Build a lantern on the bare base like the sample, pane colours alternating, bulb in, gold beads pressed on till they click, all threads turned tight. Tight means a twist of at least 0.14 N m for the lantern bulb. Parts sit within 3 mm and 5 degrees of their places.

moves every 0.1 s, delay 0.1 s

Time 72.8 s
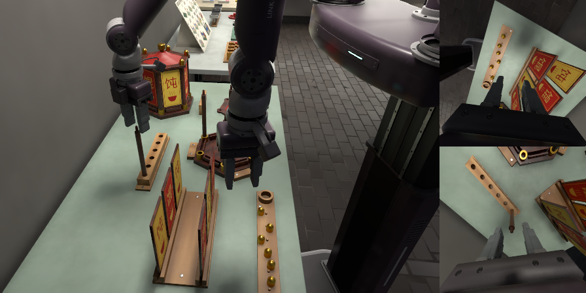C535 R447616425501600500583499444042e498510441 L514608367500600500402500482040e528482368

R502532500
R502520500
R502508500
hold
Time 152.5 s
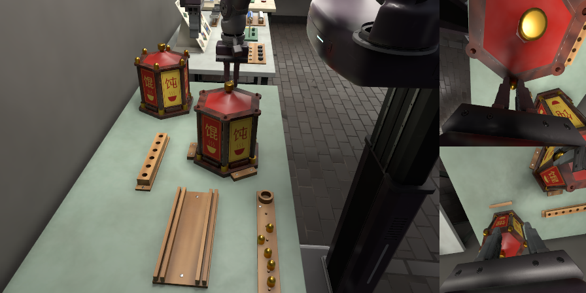C535 R479584523500600500493500400049e521474505 L508612483500600500400500506017e535502445

hold
L501498498
L500491498
L501483498500500500504
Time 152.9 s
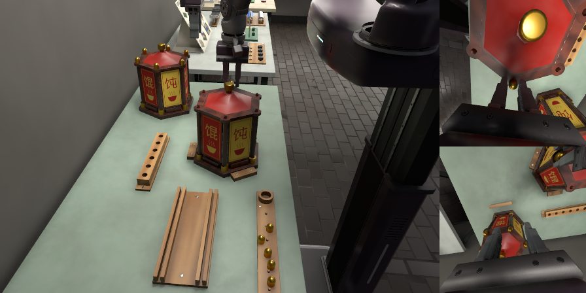C535 R479584523500600500493500400049e521474505 L508611483500600500400500506025e535502445

L505477492
L511476484500500500506
L519484472
L524494462
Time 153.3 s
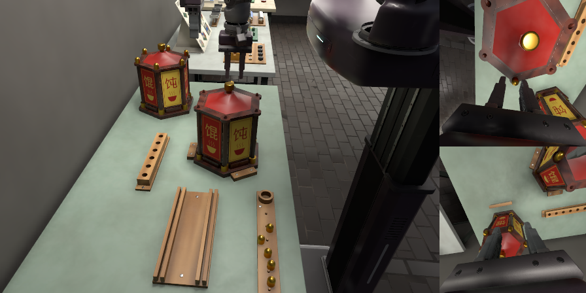C535 R479585523500600500493500400049e521474505 L511602479500600501400500506031e537493442

L524499455
L522500452
L517500450
L512500448499500500504
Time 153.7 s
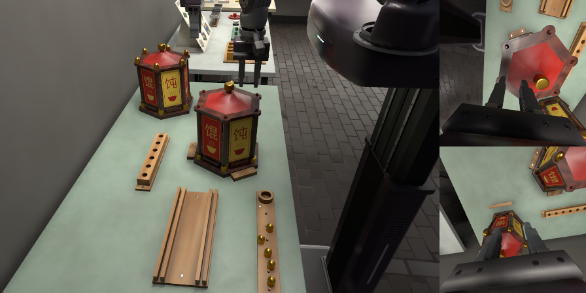C535 R479584523500600500493500400049e521474505 L521601460500600501400500506031e541483434

L509500448
L507501448
L507505448
L507509448
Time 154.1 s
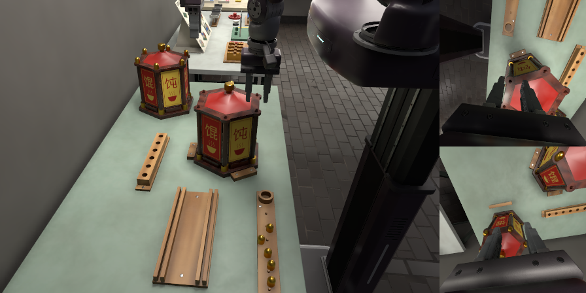C535 R479584523500600500493500400049e520474505 L525602438500600501400500506035e540478424

Re499500500 L506514449e493509474
L506520451499500500503
L506526454
L506530457
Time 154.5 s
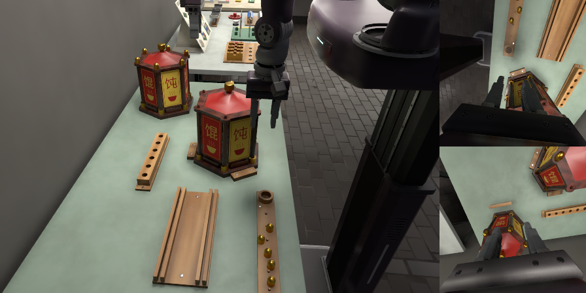C535 R479584523500600500493500400049e520474505 L529609418500600500400500506038e537481414

L505534461
L505536462
Re499500500 L505537463e473539476
L505538463
